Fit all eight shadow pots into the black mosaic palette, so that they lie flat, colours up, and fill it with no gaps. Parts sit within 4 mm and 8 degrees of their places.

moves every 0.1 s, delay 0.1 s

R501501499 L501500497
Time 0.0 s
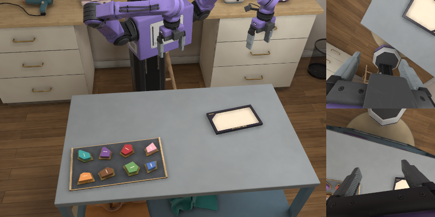C545 R508708544500600499587500550094e430672555 L605705554500600500413500450094e575666626

R501498499 L501496498
R502492499e491489506 L502491498e493479517
R503483498e492480506 L503482498e493470517
R503473499e492472507 L503473498e493463517
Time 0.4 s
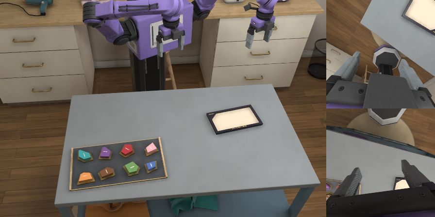C545 R507706544500600500587500550094e429671556 L604703555500600500413500450094e574666626

R502470499e492470507 L502469498e493462516
R501471499e491470507 L502470498e493462515
R501473499e490471506 L501472496e493462516
R501475498e489472506 L501474496e493461516
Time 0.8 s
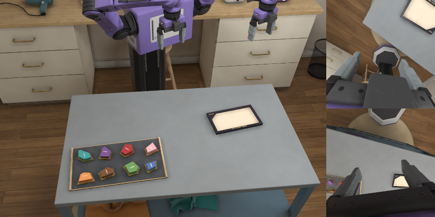C545 R508696544500600499587500550094e430663555 L605693555500600500413500450094e575657626

R500476498e489472506 L501475496e492461516
R500480498e488474504 L501478496e492461517
R500487499e487480504 L501486496e492466517
hold
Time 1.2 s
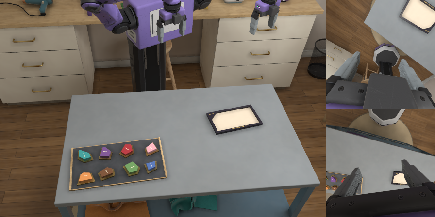C545 R508688544500600499587500550094e430654555 L605685555500600500413500450094e575649626

hold
hold
hold
hold
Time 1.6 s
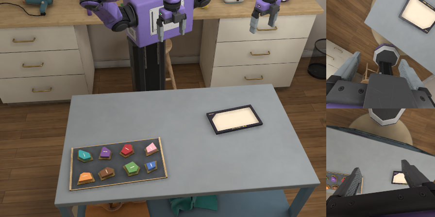C545 R508688544500600500587500550094e430651555 L605684555500600500413500450094e575646626

hold
B500500496
R501500498 B500500486
B500500473
L500499496 B500500460
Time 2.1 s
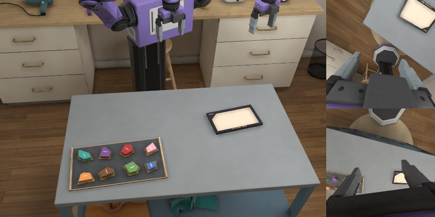C545 R506687544500600499588500548094e429651556 L603684552500600500412500452094e575646625

R499501498 L499499495 B501500450
R499501498 B500500439
L500500495 B499500429
B498500422
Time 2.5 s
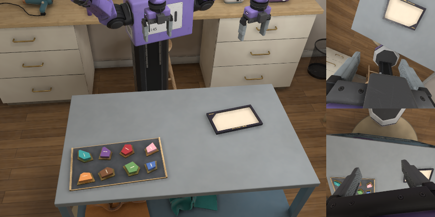C545 R491688542500600500594500535094e417651564 L588685536500600500406500465094e571646614

B499500418
L499499497 B499500415
B500500414
B500500416
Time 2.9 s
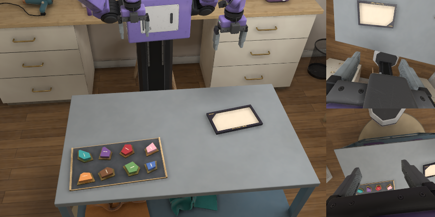C545 R466687546500600499599500513094e400651583 L560684518500600500401500487094e561646597

B500500419
B500500424
B500500431
B500500439
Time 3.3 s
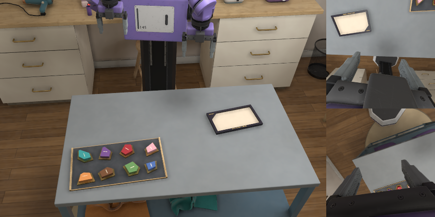C545 R444687553500600500600500491094e388651605 L529684506500600500400500509094e548646582

B500500447
L502500497 B502500455
B502500468
R500501496 L500500495 B501500482
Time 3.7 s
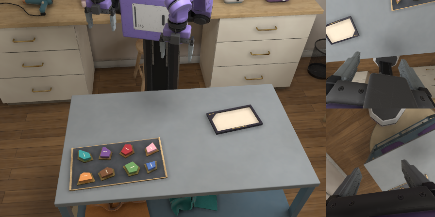C545 R432687561500600499597500478094e383651621 L510684502500600499403500522094e538646575

L501500496 B504500494
R503500498 B516500502
B533500504
B545500503
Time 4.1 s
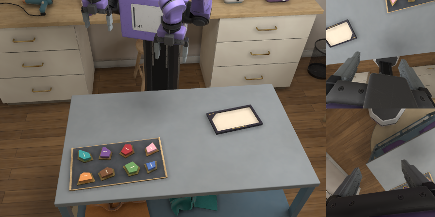C545 R430687559500600499597500476094e381651622 L507683499500600499403500524094e535646571

B548500502
B542500502
B528500501
B511500502
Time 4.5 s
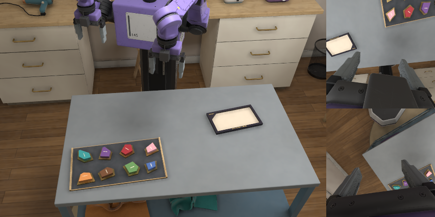C545 R425688538500600500597500476094e377651603 L502685478500600500403500524094e531646554

B501500506
B498500515
B499500524
L500503492 B500500533
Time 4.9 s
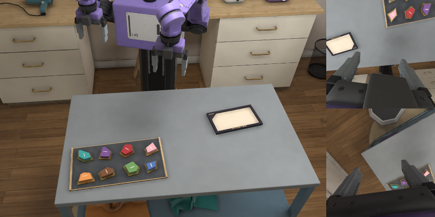C545 R427687539500600499598500479094e377651599 L506684481500600499402500521094e531645552

B501500541
B500500549
R502500500 B500500556
R502500499 L501498499 B500500563
